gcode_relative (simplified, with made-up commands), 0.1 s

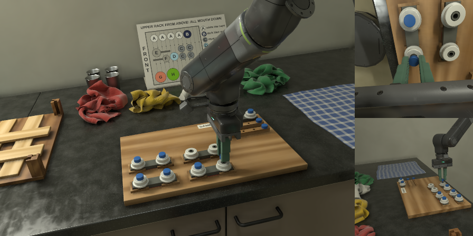R 517 253 930, 0 0 -100, 97 22 0, 17. Base. Camera -99 319 1375, 88 6 -48, 3 -100 -8

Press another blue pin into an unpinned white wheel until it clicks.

G91 G1 X-0.6 Y-0.7 Z-2.2 A0.0 B0.0 C0.0 S0.3
